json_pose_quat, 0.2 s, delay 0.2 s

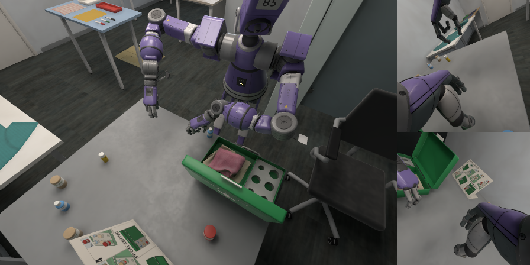R 382 -357 950, 0 -1 -100, 94 34 0, 44, tips 15 17 124, 24 76 125, 6 77 125, -10 40 66. L 340 -131 853, 0 0 -100, -51 86 0, 60, tips 15 -9 124, 24 -84 125, 6 -85 126, -10 -40 66. Base. Camera 906 128 1648, -56 -25 -79, -42 91 1
{"right": {"position": [0.382, -0.357, 0.950], "rotation": [0.002, 0.573, 0.819, -0.002], "gripper": 0.044, "thumb": [0.015, 0.017, 0.124], "index": [0.024, 0.076, 0.125], "middle": [0.006, 0.077, 0.125], "ring": [-0.010, 0.040, 0.066]}, "left": {"position": [0.340, -0.131, 0.853], "rotation": [0.002, 0.264, -0.964, 0.001], "gripper": 0.060, "thumb": [0.015, -0.009, 0.124], "index": [0.024, -0.084, 0.125], "middle": [0.006, -0.085, 0.126], "ring": [-0.010, -0.040, 0.066]}, "base": [0.000, 0.000, 0.000]}

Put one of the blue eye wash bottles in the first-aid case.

{"right": {"gripper": 0.045}, "left": {"position": [0.294, -0.103, 0.853], "rotation": [0.002, 0.169, -0.986, 0.002], "gripper": 0.061, "index": [0.025, -0.085, 0.125], "ring": [-0.010, -0.041, 0.065]}}
